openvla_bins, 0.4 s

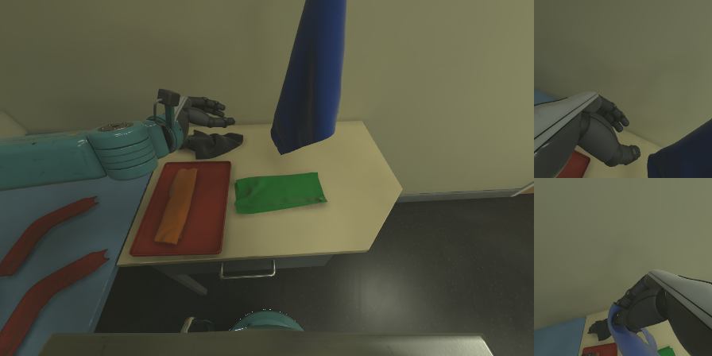R 103 -337 254, -85 26 46, 27 -54 80, 0, tips 15 41 125, 22 50 125, 5 46 125. L -98 -143 445, 78 -12 62, 53 66 -53, 36, tips 15 -21 125, 21 -73 125, 4 -73 125. Base. Head 0 52. Camera 1360, 0 -62 -78

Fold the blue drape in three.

122 123 132 144 160 121 1 128 128 128 128 128 128 128 128 128 128 128 128 128 128 128 97 128 128 128 128 128 128 128 128 128 128 128 128 128 128
